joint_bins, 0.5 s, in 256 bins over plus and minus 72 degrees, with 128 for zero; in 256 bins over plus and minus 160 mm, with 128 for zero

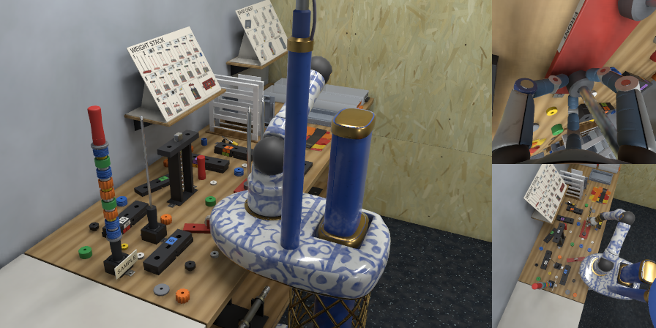R joints 98 54 25 105 21 21 -103, 271 -440 34, 47 -1 -88, 88 0 47, 33, tips 0 -18 144, 27 13 146, -24 12 146. Torso joints 587. Base. Camera -401 1126 955, 39 -80 -46, -90 -44 0

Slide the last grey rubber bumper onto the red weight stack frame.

128 128 128 128 128 128 128 116 128 109 130 146 138 132 110 138 132 128 128 128 128
